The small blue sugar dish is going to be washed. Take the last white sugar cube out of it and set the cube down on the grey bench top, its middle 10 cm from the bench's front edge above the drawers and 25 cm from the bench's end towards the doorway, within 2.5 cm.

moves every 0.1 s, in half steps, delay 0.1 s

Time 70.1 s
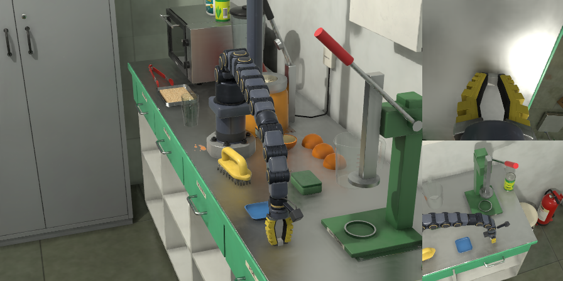C525 R542735614503599490404500471015e532661661

hold
R500500500
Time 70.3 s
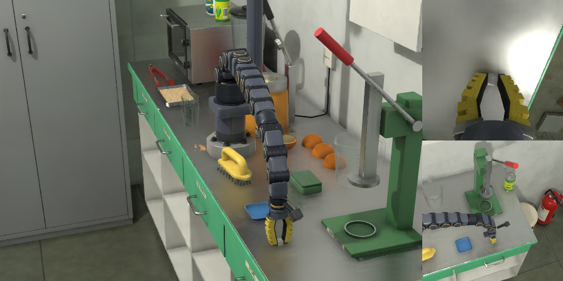C525 R541735614503599490404500471018e532661661

hold
R500486500500500500518
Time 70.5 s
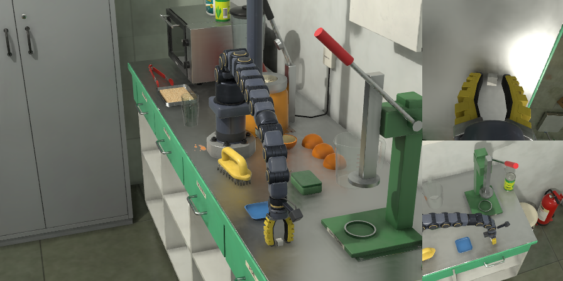C525 R541735614503599490404500471032e532661661

R500454500
R498424506500500500521
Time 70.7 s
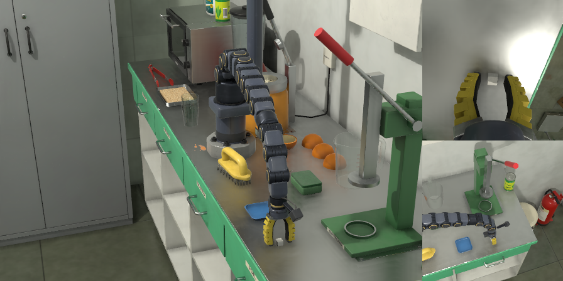C525 R541734614503599490404500471048e532660661

R496404517
R495402526500500500521
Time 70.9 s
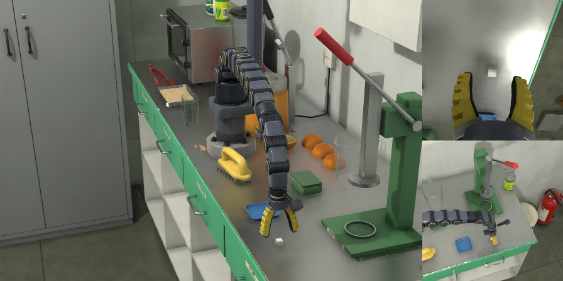C525 R541727615503599490404500471067e532652662

R494414527
R495442523
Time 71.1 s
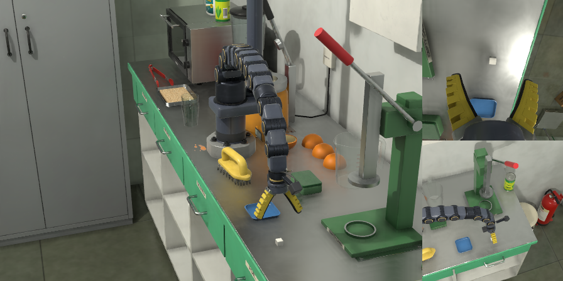C525 R541716617503599489404500471084e531641664

R497472512
hold
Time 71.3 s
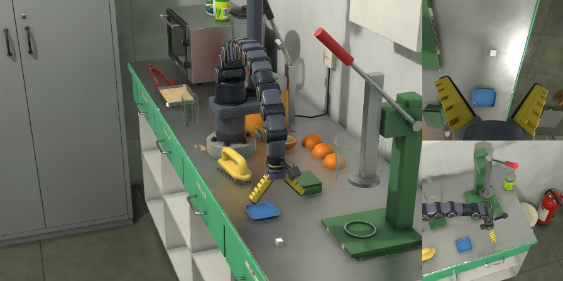C525 R540709620503599489404500471088e531634667

hold
hold
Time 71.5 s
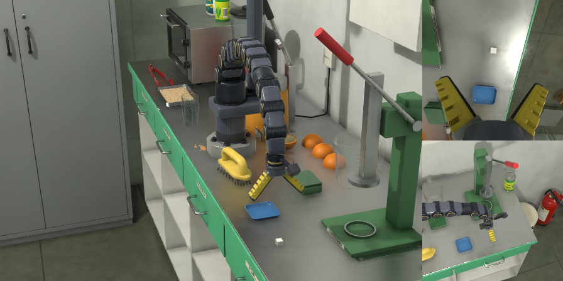C525 R540708620503599489404500471088e530633667

R500500500
hold
